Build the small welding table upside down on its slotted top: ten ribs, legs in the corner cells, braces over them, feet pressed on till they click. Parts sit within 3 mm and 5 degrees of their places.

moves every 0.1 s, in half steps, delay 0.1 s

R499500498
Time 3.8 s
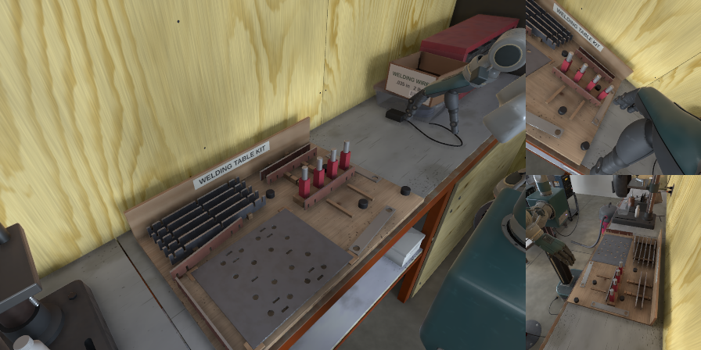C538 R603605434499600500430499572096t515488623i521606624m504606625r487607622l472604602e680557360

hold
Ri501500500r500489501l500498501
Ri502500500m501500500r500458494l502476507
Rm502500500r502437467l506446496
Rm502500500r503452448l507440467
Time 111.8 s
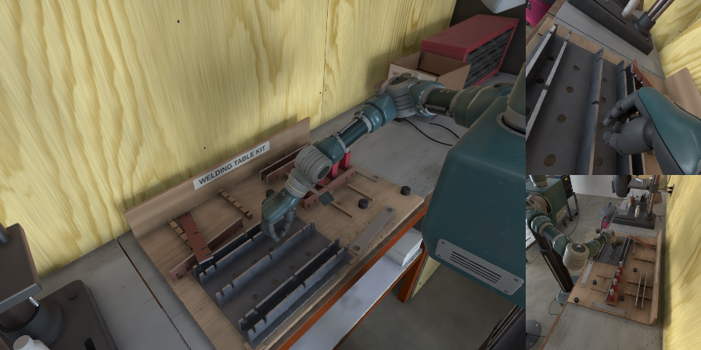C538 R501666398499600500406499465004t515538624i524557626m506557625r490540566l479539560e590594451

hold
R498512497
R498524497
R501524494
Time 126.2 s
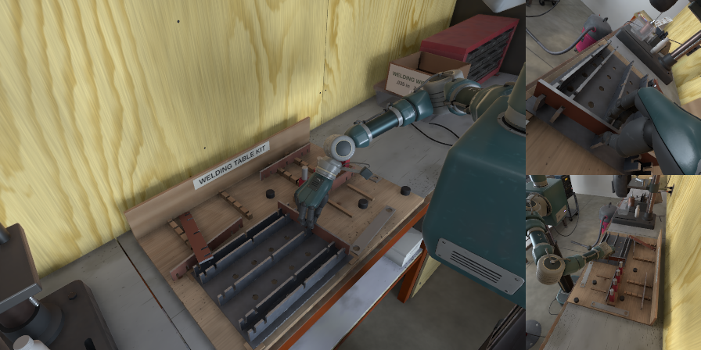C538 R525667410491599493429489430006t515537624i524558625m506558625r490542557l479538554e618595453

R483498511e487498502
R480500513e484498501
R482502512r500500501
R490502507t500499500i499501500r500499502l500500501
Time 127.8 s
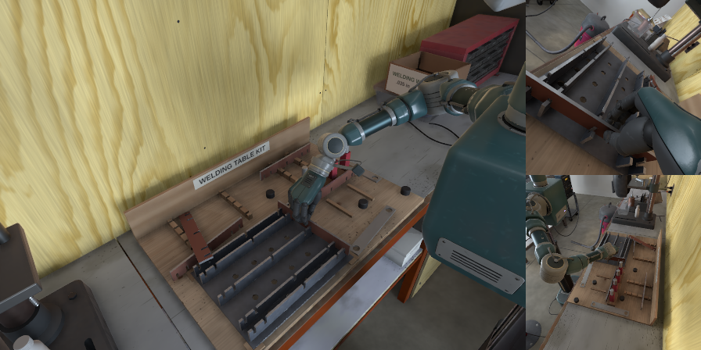C538 R521667413492599492428489431001t515539624i524555625m507555625r491540564l479539558e615595453

Ri498491496m499489494r500500497
R502496499500502500500m500489495r500500497l500500498
R504496499500504500500r500500497l500500498
R507496503500508500500
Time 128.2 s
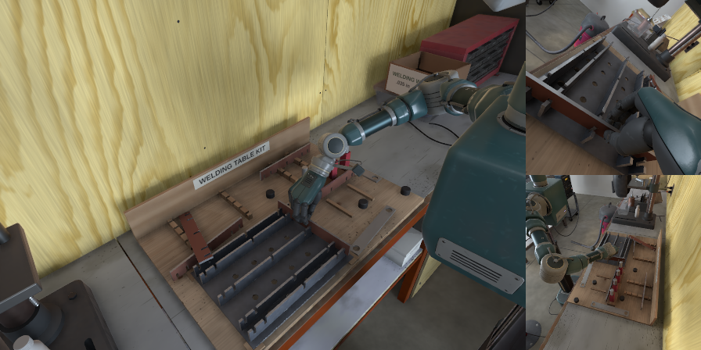C538 R521667414492599492428489432001t515539624i523555625m507555625r491540561l479540555e615595453

R507498503500508500500r499501497l500501498
R506500501500506500500
R502500499
R499504498t502521491r500501499l500501498
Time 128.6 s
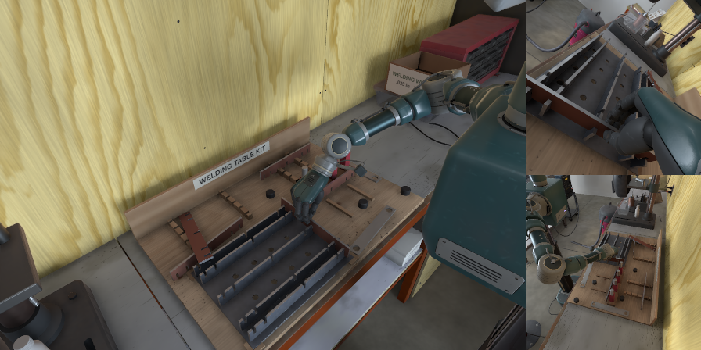C538 R523667415491599492425489435001t516539624i523555625m507555625r490541558l479541553e618595453

R499508498
R499512498
R501514497r500501499
R501514497
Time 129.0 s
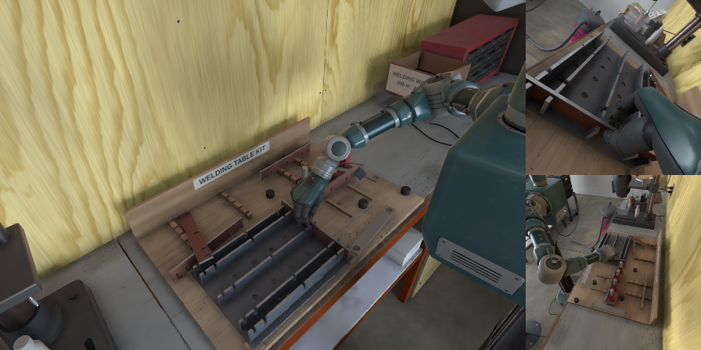C538 R523670415491599492425488435001t516539624i523555624m507555625r490541557l478541551e617596453

R499510496
R499504496
hold
hold
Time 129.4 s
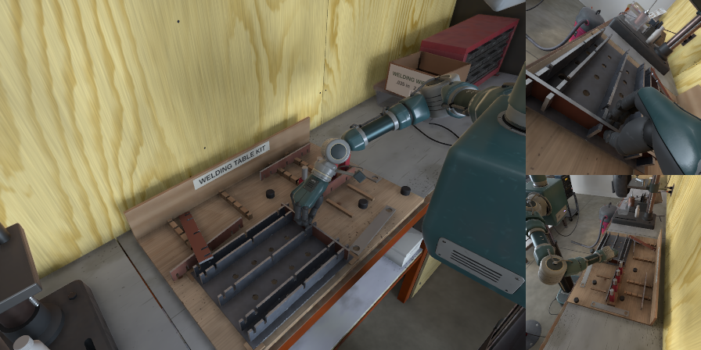C538 R523672415491599492425488435001t515539624i523555624m507555625r490542556l478541551e617597453

hold
R501498497t501516494i499494498m498492496r500501500
Rt500506498i500498499m499497498
R499496496t500499500i500501500m501500500r500499500
Rt500499500i500501500m501501500r500499500
R501498497t500499500i500502500m500502500
Rt500498500i500502500m500502500
Ri500502500m500502500
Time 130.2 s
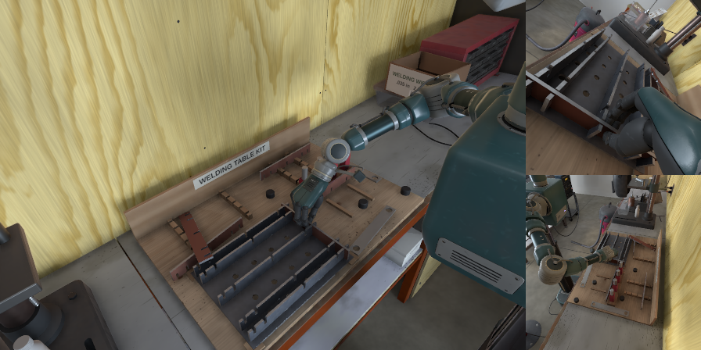C538 R523672415491599492425488435005t515537624i523557625m508557625r490542556l478541551e617597453

R499496496t500498500i500502500m500503500r500500501l500499501
R501476497502504499500t500493500i500508501m500508500r500498503l501497503
R499452498502510499500t500489500i500512501m499511500r500499506l501498505e508468509
R499434503502520499500i500509500e517456511
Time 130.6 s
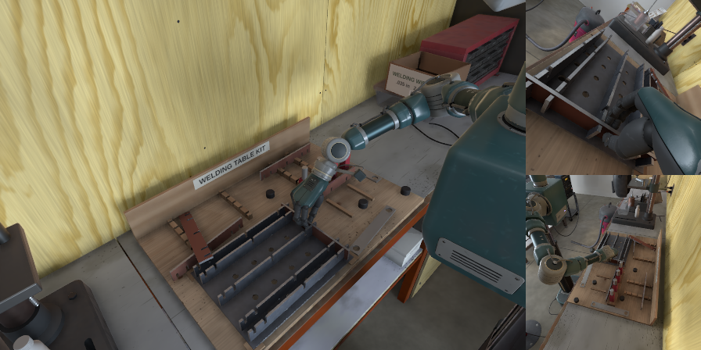C538 R523668415491599493423489437017t515531624i523563625m507563625r490540559l479539553e618594454

R500422507502528499500r500500503l500500502e524454508
R498416516501534497500r500500502l500500502e528454506
R496416527501536497500t500499500r500500502e527456504
R494424542501536497500r500500502l500500502
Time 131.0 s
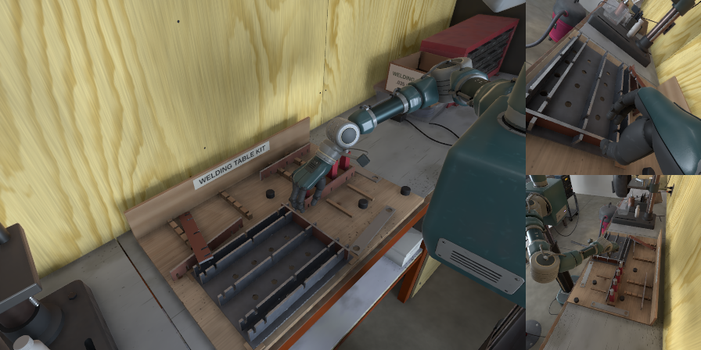C538 R522654417491599495413490451030t515524624i523570625m507570625r490540563l479539556e622586455

R492436556501536497500r500500502l500500502
R492452570501536497500
R490468579501536497500
R490484583501536497500
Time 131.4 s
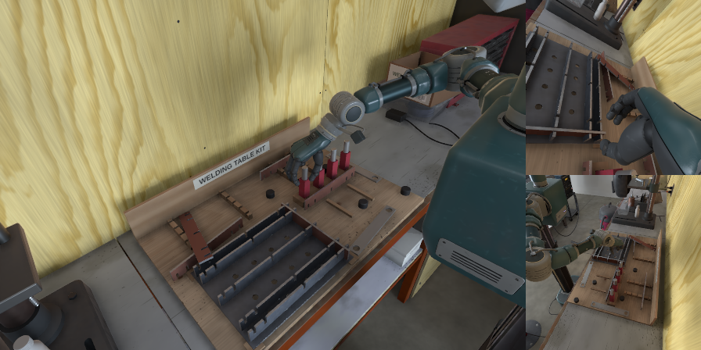C538 R521639432492600498402492479031t515524624i523570625m507570625r490540565l478539559e627579455

R490496586501536497500
R488504587501536497500
R489510584502536496500
R489512584502536496500e485500503
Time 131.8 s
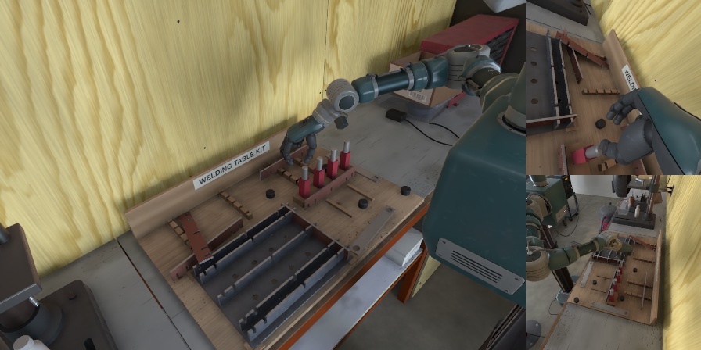C538 R519638449494600499400494503031t515524624i523570625m507570625r490540565l478539559e627579455

R490512586502536499500e485498503
R490512586502536499500
R492514585501536497500
R490518583501536497500
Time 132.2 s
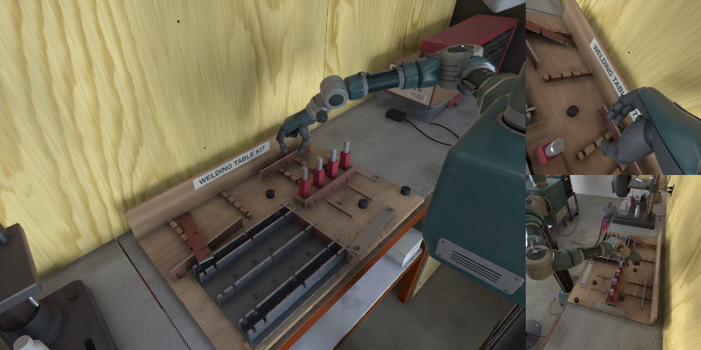C538 R516641468495600501405496529031t515524624i523570625m507570625r490540565l478539559e623579456

R489524582501536497500
R490534579501536497500
R493546572499536498500
R494558557501536497500e453524498
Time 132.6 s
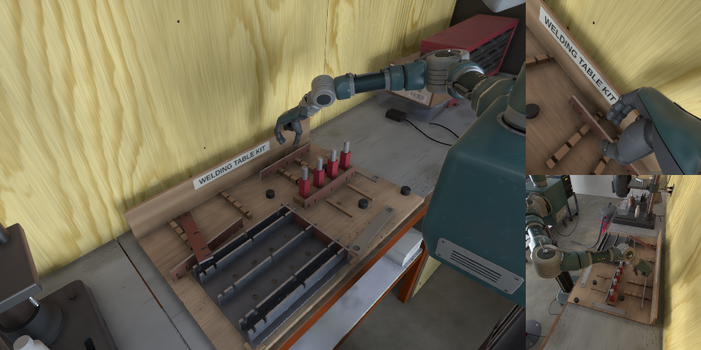C538 R514647486498600500416498554031t515524624i523570625m507570625r490540565l478539559e615582456

R494564542502534499500e456526495
R496558522502528499500
R500546507500520500500
R502524499500510500500
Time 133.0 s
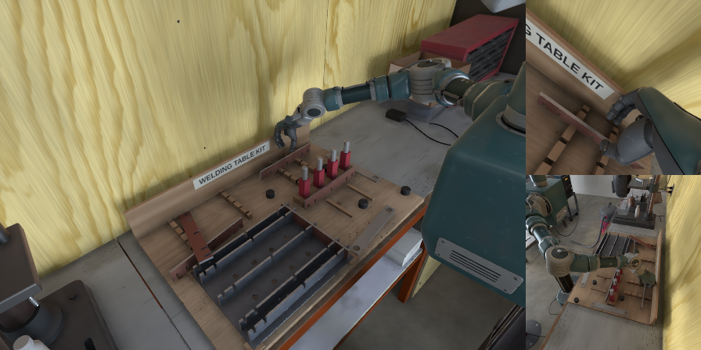C538 R513661497499600500433500574031t515524624i523570625m507570625r490540565l478539559e606589455

hold
hold
hold
hold
R498510497502500499500t500505500i500497500m500495500
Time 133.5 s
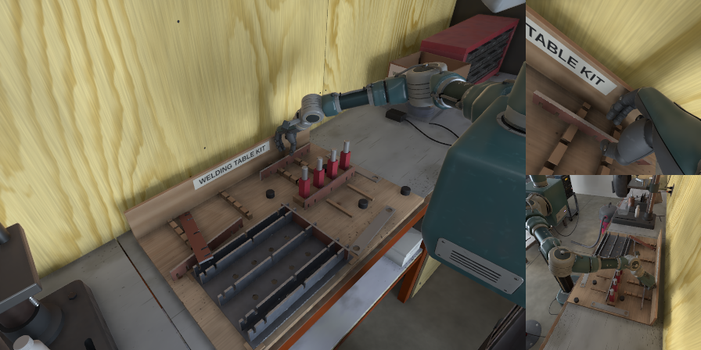C538 R513663497499600500435500576031t515524624i523570625m507570625r490540565l478539559e606589455

R497522495
R498528494i500496500m500495500
R499524496503500501500t500504500i500496500m500495500
R501522497t500504500m500495500
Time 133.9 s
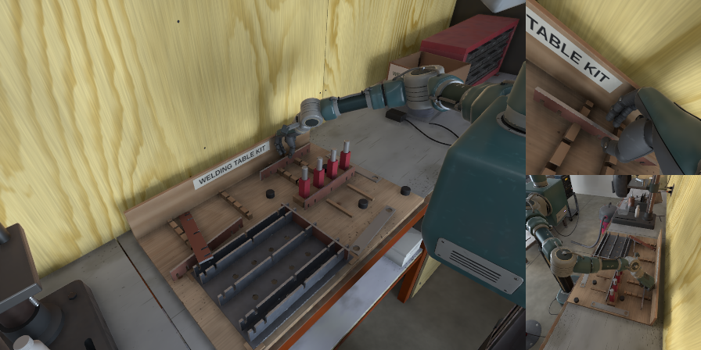C538 R513667497500600500435500576022t515528624i523567625m507565625r490540565l478539559e604591454

R501518497i500496500m500495500
R501510497t500504500i500496500m500495500
Rt500504500i500496500m500495500
Rt500504500i500496500m500494500
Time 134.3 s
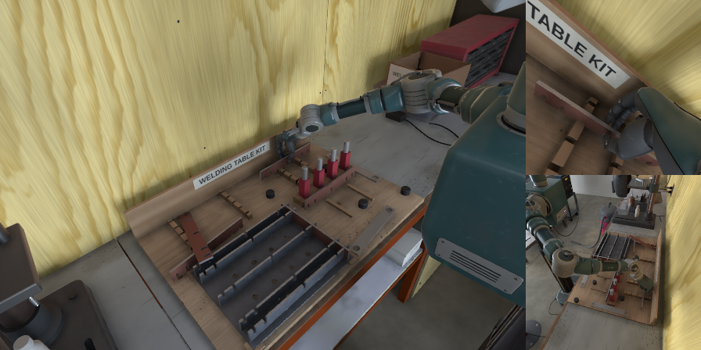C538 R512671497500600501435499576012t515533624i523562625m507558626r490540565l478539559e604594453

Rt500504500i500496500m500494500
Rt500504500i500496500m500499499
Rt500499500i500496500
Ri500496500
